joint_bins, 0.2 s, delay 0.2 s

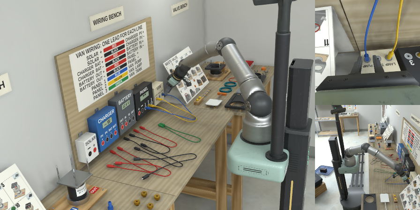R joints 51 55 25 71 4 28 -43, 684 -394 106, 58 -2 -82, 2 100 0, 30. Torso joints 489. Base. Camera -273 1567 951, 43 -81 -39, -90 -44 -8

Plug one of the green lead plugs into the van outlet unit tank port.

122 108 124 165 133 106 141 71 128 128 128 128
